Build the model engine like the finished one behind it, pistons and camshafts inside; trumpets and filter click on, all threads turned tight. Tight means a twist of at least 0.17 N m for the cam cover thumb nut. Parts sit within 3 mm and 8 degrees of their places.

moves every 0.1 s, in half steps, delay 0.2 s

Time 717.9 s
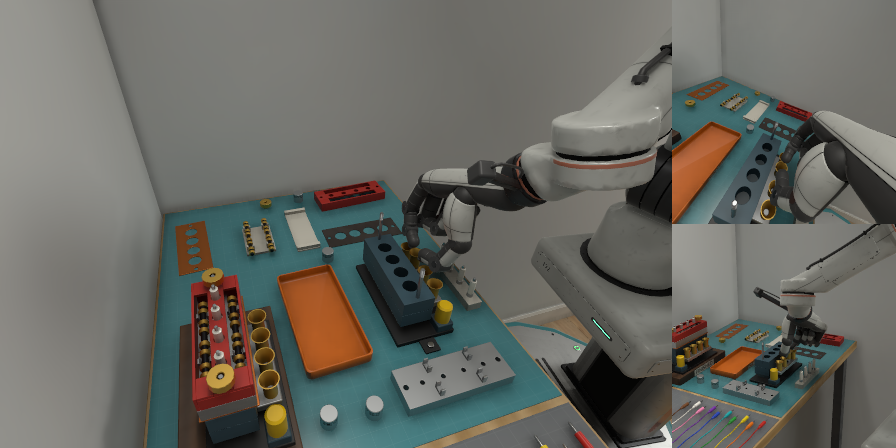C537 R533599366472596495470496595004t524547655i526583657m509563591r486561581l469559573e641488388

R500510500
R501500502
R501498502i501494498
Rt501505498m500501499r500500499
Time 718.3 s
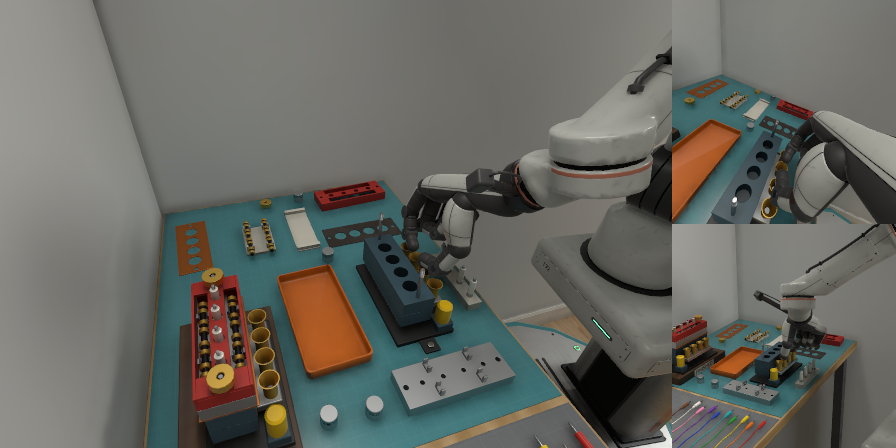C537 R533600366472596495470496595004t524548654i526583657m509563591r486561581l469559573e640488387

Rm500501498l500500499
hold
hold
Ri501495497
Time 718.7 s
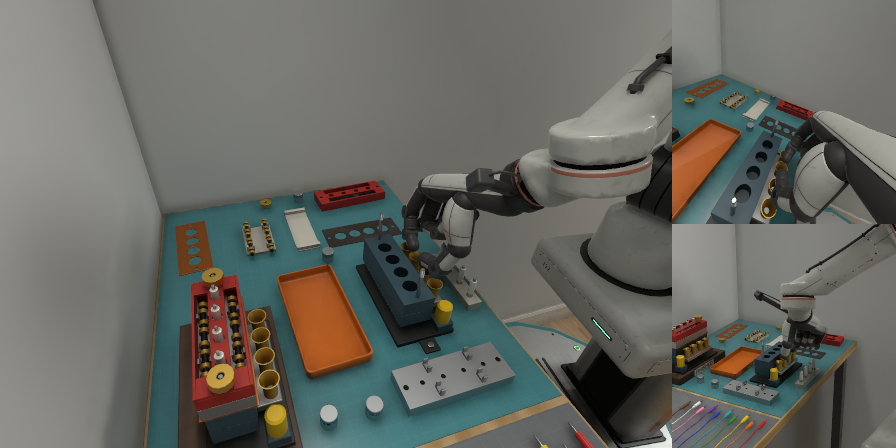C537 R533600366472596495470496595005t524548655i526583657m509564589r486561580l469559573e640488387

Rt500502499i500498499
Rt500499500i500500501
Ri500501500
Rt500498500i500502500
Rt500497500i500503499
Rt500498500i499504500m500500502r500499501l500499501
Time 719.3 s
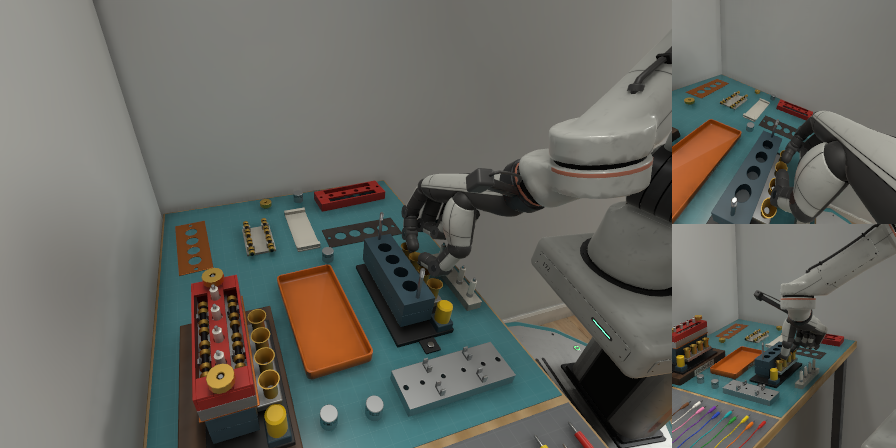C537 R533600366472596495470496595006t524547655i526584657m509564589r486561580l469559573e640488387

hold
Ri500501500r500500501
hold
hold
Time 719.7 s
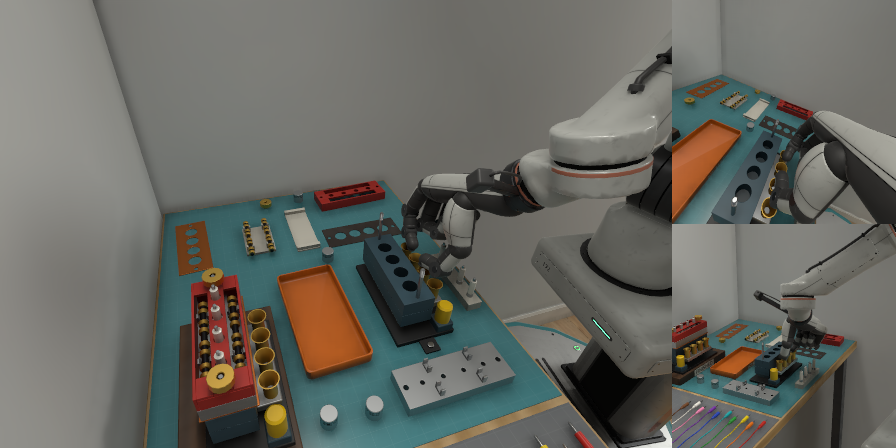C537 R533600366472596495470496595010t524545655i525588657m509564591r486560581l468558574e640488387

R500494500
R500488500
R498488501499500493500t500501500m500498506r500497504l501499505
R497494503499498483500m500498510r500496505
R497498503499498483500m500499510r500498509l501499503
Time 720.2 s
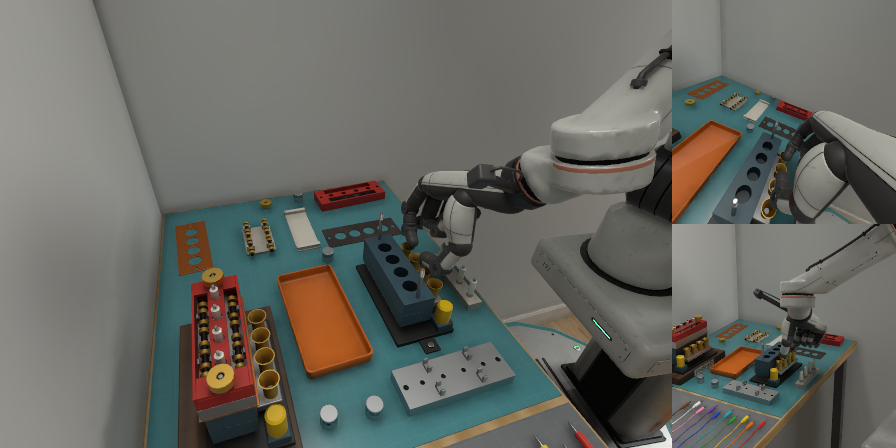C537 R533598366474596495470497595010t524545655i525588657m509563593r486559582l468558575e641488387

Rm500500507l502498504
R500498500499500498500t500501500r500501505l501498504
Rm500500502r500500503l501499504
Ri500499499m500500502r500500502l500500504
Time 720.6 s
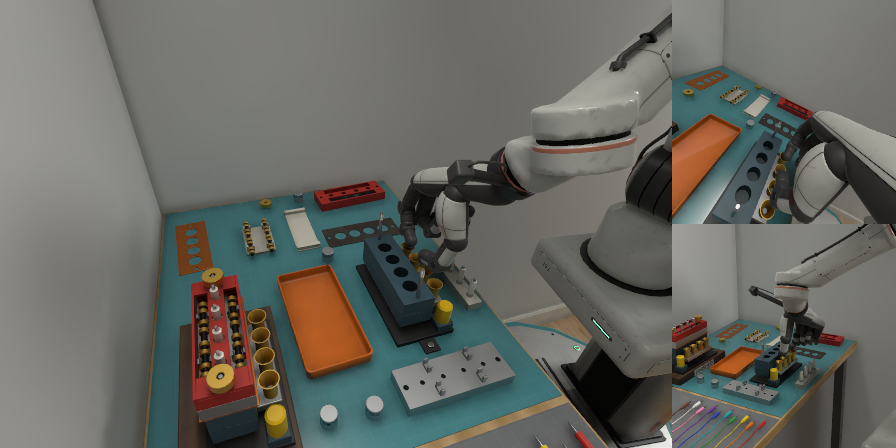C537 R533598366482598494469500595008t524546655i525588657m509562604r486557591l470555581e639488386

Rt500505500i500494500
Rr500500501
Ri500495500
Rt500503500i501494500
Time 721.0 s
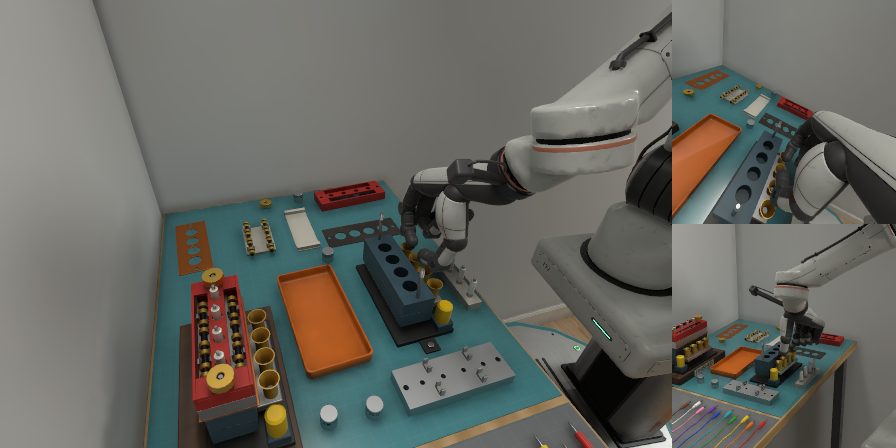C537 R533598366482598494469500595002t524550655i525583657m509562605r486557594l470555585e639488386

Rt500503500i501494500
Rt500503500i501494500
Rt500504500i500495499
Rt500504500
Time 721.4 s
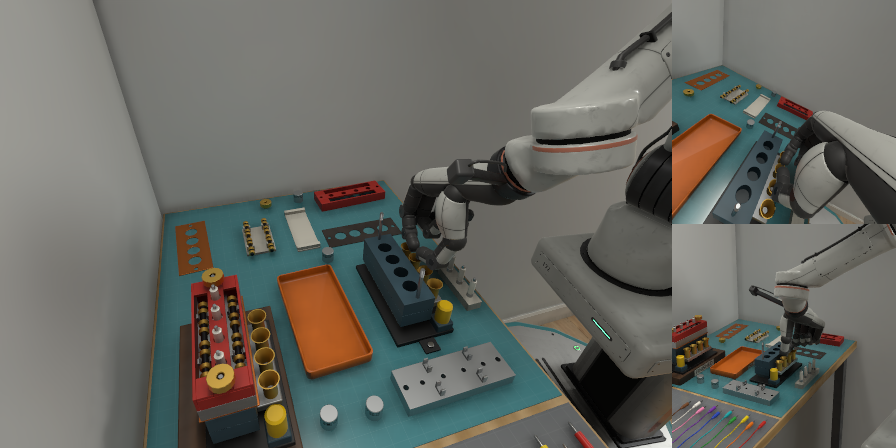C537 R533598366482598494469500595000t524553655i526577657m509562605r486557594l470555585e639488386

R501502502t500504500
R501506502t500500499
R501510502t501503498i501495498m500500498r500500498l501501498
R501512502t501502498i501497498m500500496r500500496l501501496
